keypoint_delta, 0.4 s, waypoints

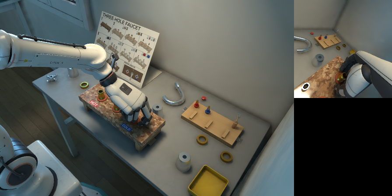R -56 670 573, 0 100 0, 90 0 -43, 51, tips 21 29 177, 34 102 178, 9 102 178, -14 59 81, -32 60 74. Base. Camera 777, 0 70 71, 100 1 0

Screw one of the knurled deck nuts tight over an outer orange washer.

R500477499496499502505499499t500499500i500502500m500501500r500498509l502495509 B500500500
